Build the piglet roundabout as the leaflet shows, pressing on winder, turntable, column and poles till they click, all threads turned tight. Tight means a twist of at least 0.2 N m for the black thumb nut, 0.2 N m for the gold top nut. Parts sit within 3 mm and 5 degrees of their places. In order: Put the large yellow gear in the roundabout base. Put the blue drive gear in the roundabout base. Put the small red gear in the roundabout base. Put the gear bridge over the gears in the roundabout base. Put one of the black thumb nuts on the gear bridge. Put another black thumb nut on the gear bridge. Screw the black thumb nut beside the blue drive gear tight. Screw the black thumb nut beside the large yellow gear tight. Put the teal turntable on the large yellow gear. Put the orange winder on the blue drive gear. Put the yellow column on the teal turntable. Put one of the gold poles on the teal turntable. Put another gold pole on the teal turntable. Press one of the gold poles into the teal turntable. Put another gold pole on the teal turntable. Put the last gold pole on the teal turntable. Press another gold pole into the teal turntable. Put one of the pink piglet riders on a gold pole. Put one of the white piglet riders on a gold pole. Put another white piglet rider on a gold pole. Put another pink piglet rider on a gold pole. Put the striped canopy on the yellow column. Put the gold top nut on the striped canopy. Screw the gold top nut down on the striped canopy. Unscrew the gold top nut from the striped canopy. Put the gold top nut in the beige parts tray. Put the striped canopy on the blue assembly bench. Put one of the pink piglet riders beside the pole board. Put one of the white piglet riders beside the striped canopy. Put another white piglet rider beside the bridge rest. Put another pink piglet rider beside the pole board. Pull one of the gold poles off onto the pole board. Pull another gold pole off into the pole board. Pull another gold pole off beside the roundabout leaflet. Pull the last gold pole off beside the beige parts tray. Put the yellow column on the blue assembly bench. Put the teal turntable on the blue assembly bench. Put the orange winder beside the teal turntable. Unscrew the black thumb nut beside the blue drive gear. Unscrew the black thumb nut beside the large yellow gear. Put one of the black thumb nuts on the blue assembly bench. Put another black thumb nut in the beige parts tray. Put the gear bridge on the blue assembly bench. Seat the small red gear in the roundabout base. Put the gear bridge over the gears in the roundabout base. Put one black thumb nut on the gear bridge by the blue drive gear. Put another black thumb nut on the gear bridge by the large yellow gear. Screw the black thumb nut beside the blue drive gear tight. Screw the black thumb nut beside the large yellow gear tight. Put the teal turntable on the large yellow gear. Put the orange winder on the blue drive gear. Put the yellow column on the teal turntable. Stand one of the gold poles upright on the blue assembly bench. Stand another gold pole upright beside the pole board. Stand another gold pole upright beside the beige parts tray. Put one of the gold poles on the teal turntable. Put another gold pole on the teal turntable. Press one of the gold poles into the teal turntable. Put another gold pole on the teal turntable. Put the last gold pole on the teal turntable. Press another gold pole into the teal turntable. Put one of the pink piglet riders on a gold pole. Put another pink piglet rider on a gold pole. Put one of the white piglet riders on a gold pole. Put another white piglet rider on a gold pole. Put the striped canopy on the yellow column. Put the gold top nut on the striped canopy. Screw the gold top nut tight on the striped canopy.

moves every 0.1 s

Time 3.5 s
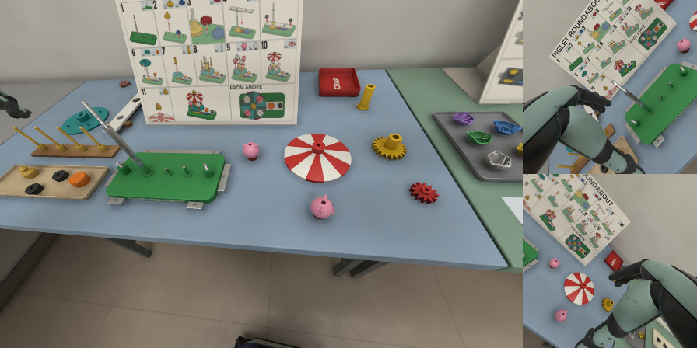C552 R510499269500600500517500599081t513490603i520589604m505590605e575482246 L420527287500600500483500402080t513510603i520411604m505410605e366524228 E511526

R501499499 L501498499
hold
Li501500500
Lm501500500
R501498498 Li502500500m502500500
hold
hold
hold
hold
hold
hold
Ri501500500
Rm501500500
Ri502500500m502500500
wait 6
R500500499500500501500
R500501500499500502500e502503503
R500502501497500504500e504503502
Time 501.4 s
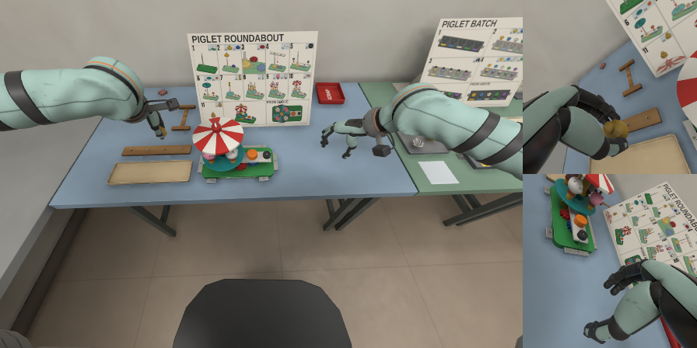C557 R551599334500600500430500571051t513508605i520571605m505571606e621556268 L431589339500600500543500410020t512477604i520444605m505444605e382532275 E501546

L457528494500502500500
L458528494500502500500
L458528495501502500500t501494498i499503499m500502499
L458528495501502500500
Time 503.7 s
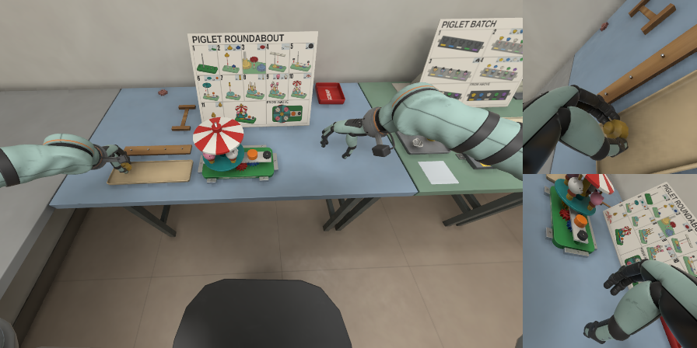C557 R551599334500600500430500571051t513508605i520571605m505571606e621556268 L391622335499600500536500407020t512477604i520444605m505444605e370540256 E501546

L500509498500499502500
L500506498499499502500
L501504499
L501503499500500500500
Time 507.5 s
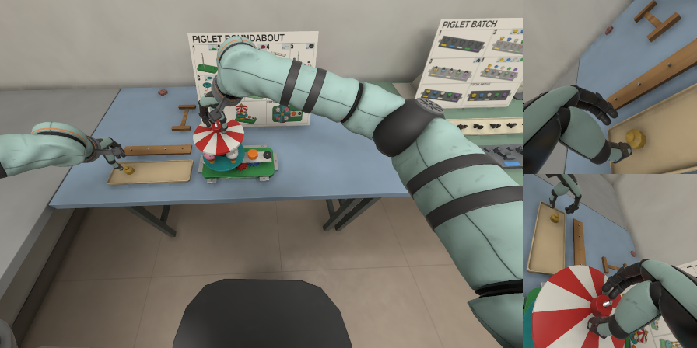C557 R470586343500600500422500563037t513515604i520564605m505564605e557552303 L392614335497600499537500407035t512485605i520437605m505436605e370537254 E501546

hold
hold
hold
Rt500503500i500497500m500497500
Rt500505500i500495500m500495500
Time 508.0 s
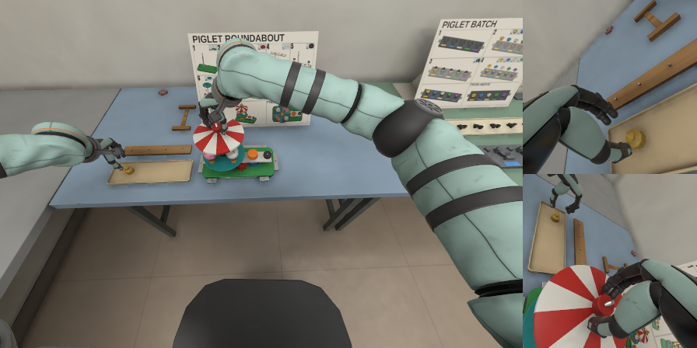C557 R470586343500600500422500563034t513516604i520562605m505562605e557552303 L392614335497600499537500407035t512485605i520437605m505436605e370537254 E501546

Ri500495500
Rt500504500i500495500m500495500
Rt500504500i500495500m500495500
Ri500495500m500495500
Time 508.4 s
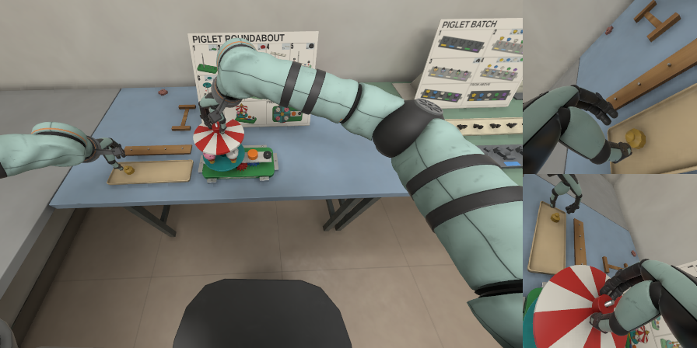C557 R470586343500600500422500563023t513521604i520556605m505557605e557552303 L392614335497600499537500407035t512485605i520437605m505436605e370537254 E501546

Rt500504500i500495500m500495500
Rt500504500i500494500m500501500
Rt500502499i499498499m500498499
Rt500507498i499497498m500496498
Rt501511497i499496498m500493497
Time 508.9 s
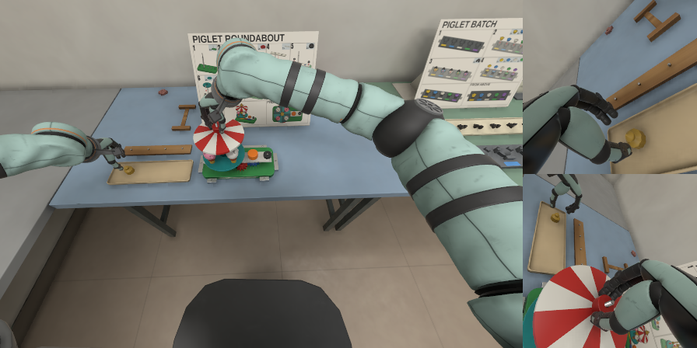C557 R470586343500600500422500563020t513522604i520554605m505556605e557552303 L392614335497600499537500407035t512485605i520437605m505436605e370537254 E501546

Rt501508498i499496499m500495498
Ri499496499m500495498
R501494499
R501490499
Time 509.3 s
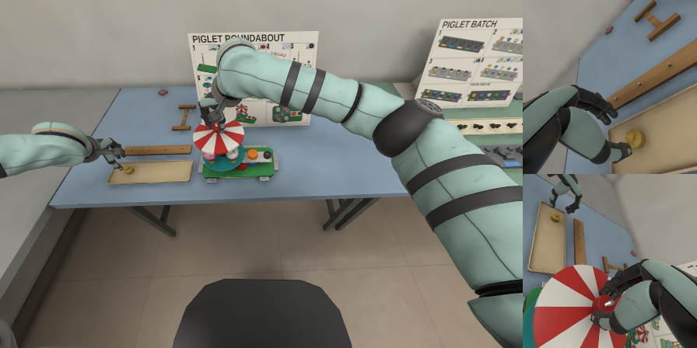C557 R470586343500600500422500563019t514523604i520554605m505555605e557552303 L392614335497600499537500407035t512485605i520437605m505436605e370537254 E501546

R501485498t500508498
R501481498
R501480499
R502479499t500510498i499495499m500494499
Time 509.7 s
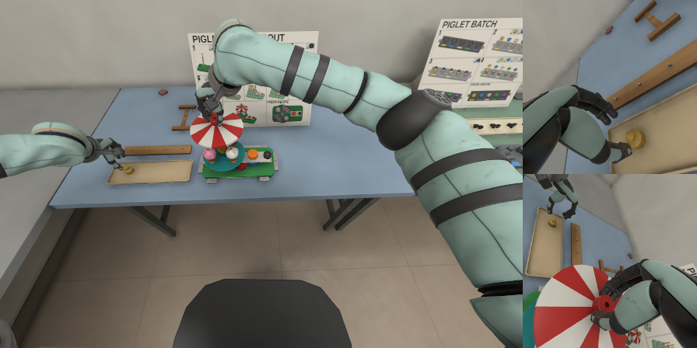C557 R470579343500600500422500563019t514523604i520553605m506555605e557548303 L392614335497600499537500407035t512485605i520437605m505436605e370537254 E501546

R502480499t500511497i499494498m500493498
R501481499t500512497
R501488498
hold
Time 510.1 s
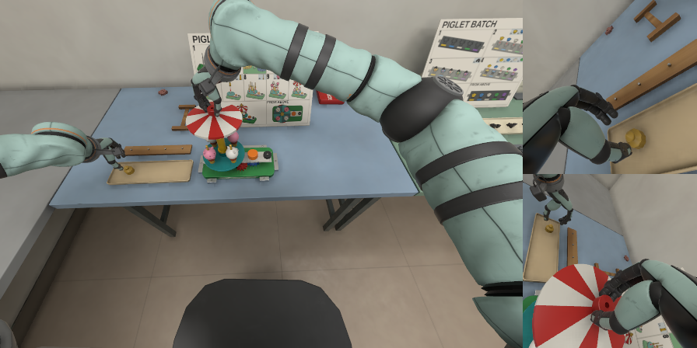C557 R470572343500600500422500563018t513523604i520553605m506555605e557544303 L392614335497600499537500407035t512485605i520437605m505436605e370537254 E501546

R501498499
hold
R504498499
R517497501500502500500
R532496504500504500500
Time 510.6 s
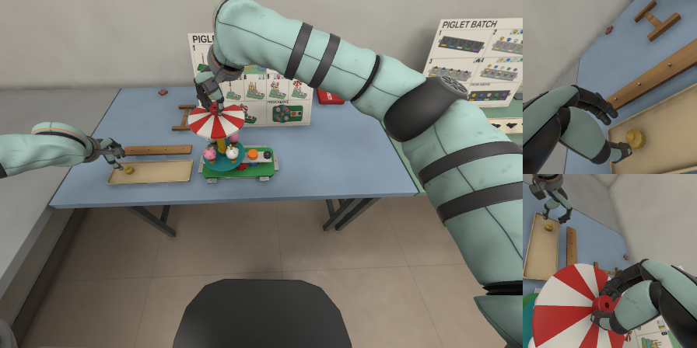C557 R473572343500600500423500564018t513523604i520553605m506555605e560544303 L392614335497600499537500407035t512485605i520437605m505436605e370537254 E501546

R545495507500505500500
R552496508500505500500
R555499508500506499500
R555503508500506499500
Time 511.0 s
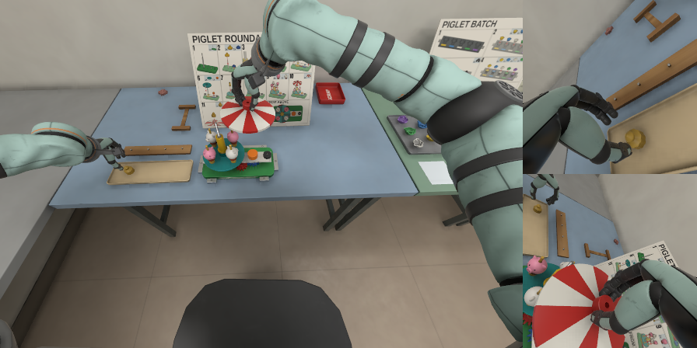C557 R494571347500600501428500570018t513523604i520553605m506555605e577544301 L392614335497600499537500407035t512485605i520437605m505436605e370537254 E501546

R553508508500506499500
R552513508500506499500
R552517508500506499500
R551520508500507499500
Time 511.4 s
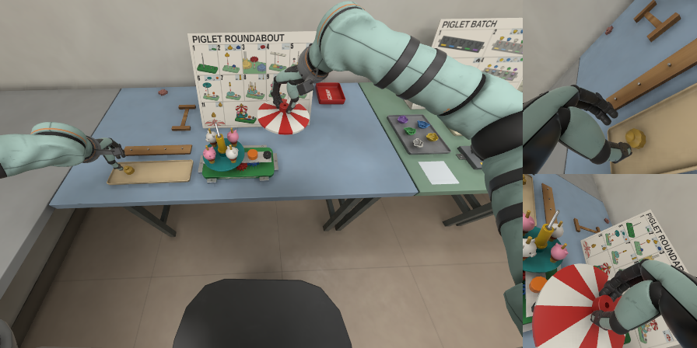C557 R517577351501600501435500576018t513523604i520553605m506555605e594548294 L392614335497600499537500407035t512485605i520437605m505436605e370537254 E501546

R550521508500507499500
R549521507500506499500t499508498i500497500m499495498
R549521507500506499500
R549521507500506499500
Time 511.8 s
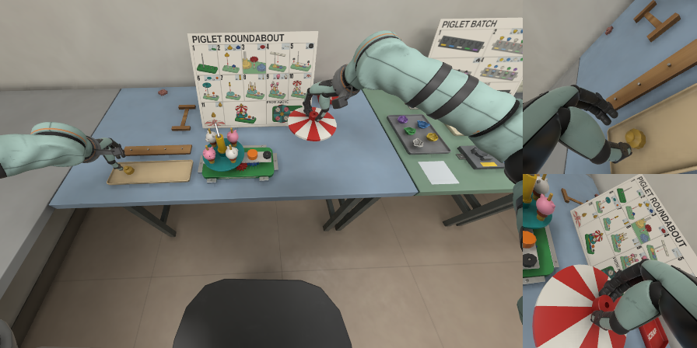C557 R539587355502600501443500582019t513523604i520553605m505555605e606553286 L392614335497600499537500407035t512485605i520437605m505436605e370537254 E501546

R549521507500506499500
R550520508501506500500
R550520508501506500500t499510498i499496499m500494498
R549521507500506499500t499511497i499495498
